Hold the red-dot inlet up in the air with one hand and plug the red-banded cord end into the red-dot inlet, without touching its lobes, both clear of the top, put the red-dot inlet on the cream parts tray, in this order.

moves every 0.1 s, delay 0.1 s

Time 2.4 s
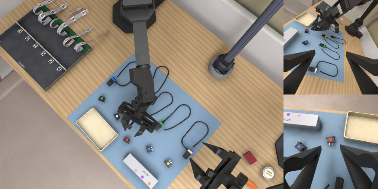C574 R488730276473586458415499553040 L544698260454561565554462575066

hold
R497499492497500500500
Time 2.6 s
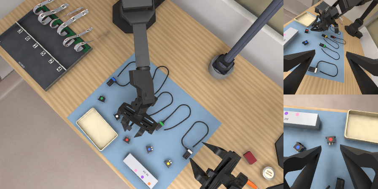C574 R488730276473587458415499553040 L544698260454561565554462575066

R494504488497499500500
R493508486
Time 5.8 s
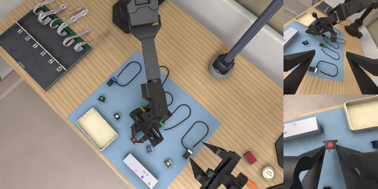C574 R493734270461586467440504580022 L544698260454561565554462575066

R508511496
R505508496500503501500
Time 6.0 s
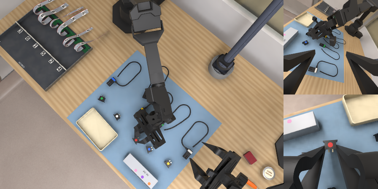C574 R495737270458586471446502584022 L544698260454561565554462575066

R503503496
R501498496499501501515
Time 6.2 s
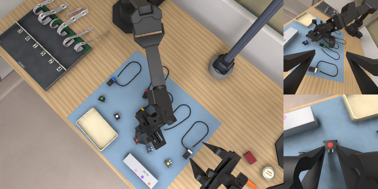C574 R496740271457586473447501585022 L544698260454561565554462575066

R501494496
R501493496498500500500
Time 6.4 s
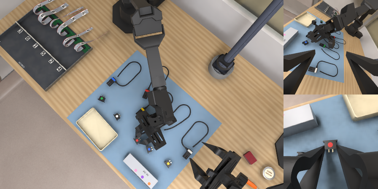C574 R496740270457586473447500585030 L544698260454561565554462575066

hold
hold
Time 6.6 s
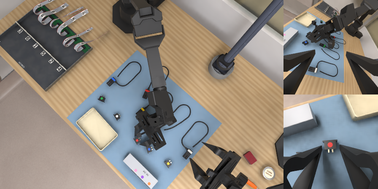C574 R496741271457586473447500585037 L544698260454561565554462575066

hold
R502490497 L498492501500499503474
R506480502497499500500 L495493502500497505500
R511468510497497500500 L490494504501493507500
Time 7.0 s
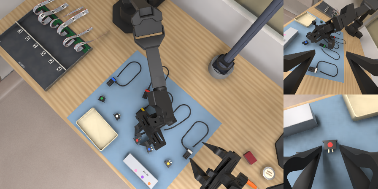C574 R496741271457586473447500585037 L544698260454561565554462575062

R516454524496492500500 L485495508501489510500
R520442538495487499500 L480495510501486513500
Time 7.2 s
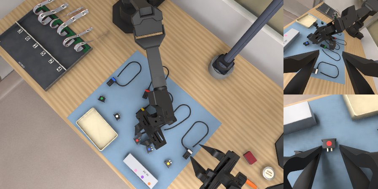C574 R496741272456586474447498585038 L543698260451559564553463576044

R521438549494483499500 L476495512500483515500
R520443558493480499500 L474494513498480515500
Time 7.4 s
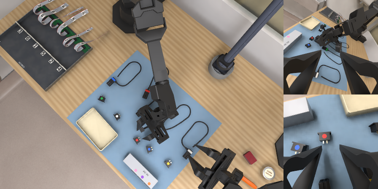C574 R499738278458587473443497582037 L540700261444557560549464579040

R517454564494478499500 L472494514497478514500
R515463567494477499500 L472494514495478512500
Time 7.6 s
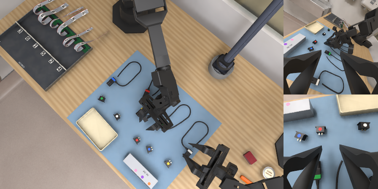C574 R502732287460586469435498576037 L536702263435553554543468584040

R513471569494476499500 L472495513493477510500
R512478569494476498500 L472497512492477507500
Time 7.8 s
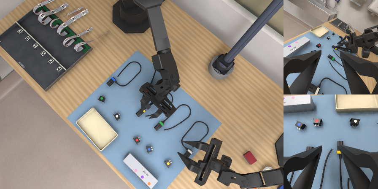C574 R504728297465586464426498568037 L531703264426550545535472589040

R511486566495478498500 L472502512492477503500
R509494560496480498500 L472508511492477500500
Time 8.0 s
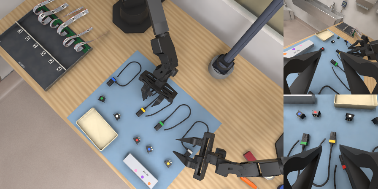C574 R506726308470586459418499558037 L526703266419548533525478594040

R506502546498484498500 L470509511492478498500
R503507530500489499500 L470510511491478496500
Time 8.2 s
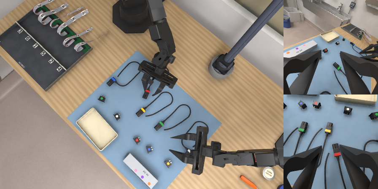C574 R507727319475586455413500549037 L523705267415550520513482598040

R502504516 L471511511492478493500
L472512510494479491500
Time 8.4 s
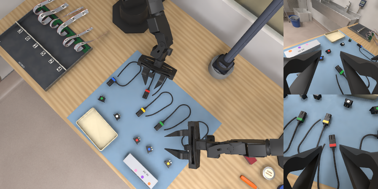C574 R508729325478587455409500542037 L518708269415552507500487599040

R502493501 L474513510497479489500
L476514510499480488500
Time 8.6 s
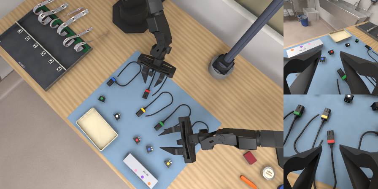C574 R508731327479587456409499541037 L514710270417556494488493599040

R501490498497499499500 L477514509500480486500
L479515508502481485500
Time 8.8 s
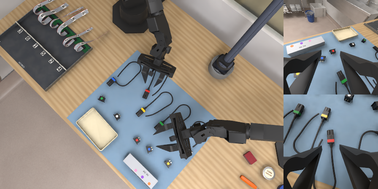C574 R508731327479587456409498541037 L510714271423562485477495597040

L480516507504483484500
L482516506506485484500
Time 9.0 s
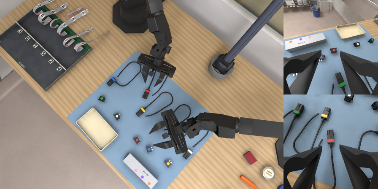C574 R508731327479587456409498540037 L507717271430568476466498594040

L484516505507487485500
L486515503508489486500
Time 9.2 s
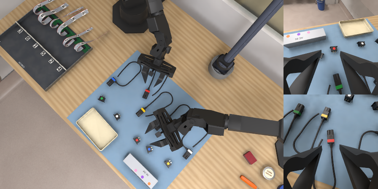C574 R508731327479587456408498540037 L504721272440575472458500591040

L487513501508492489500
L489510498506494493500
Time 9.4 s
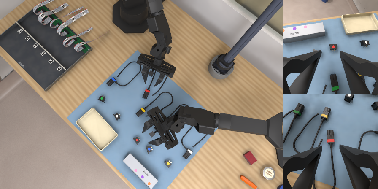C574 R508731327479587456408498540037 L503725273448581472453501588040

L491504497504496497500
hold
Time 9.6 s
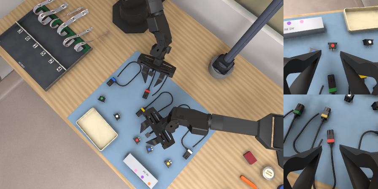C574 R508731327479587456408498540037 L501728273455585473449501586040

hold
hold
